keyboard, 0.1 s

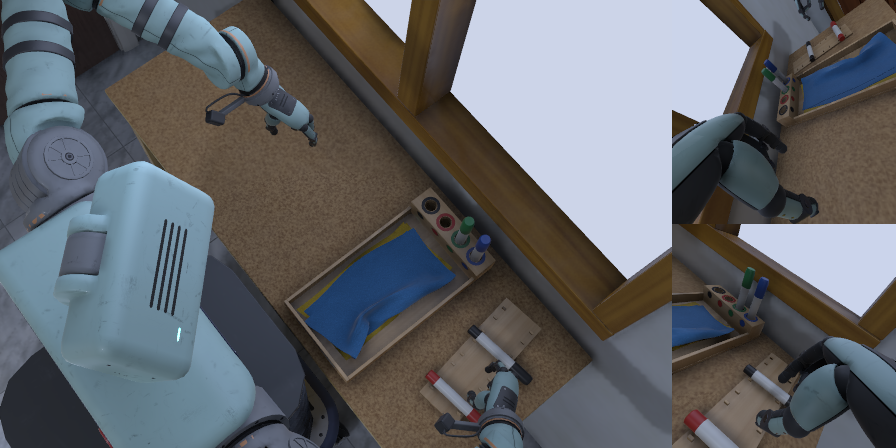R 229 1241 170, -22 94 26, 60 -8 79, 22, tips 12 15 104, 13 64 105, 5 36 62. L -70 1180 567, 0 100 0, -95 0 31, 37, tips 12 -6 105, 13 -73 106, 5 -36 62. Base. Camera 1352, 0 94 33, 100 0 0

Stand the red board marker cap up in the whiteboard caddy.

R> d3 f8 s12 i2 e1 j3
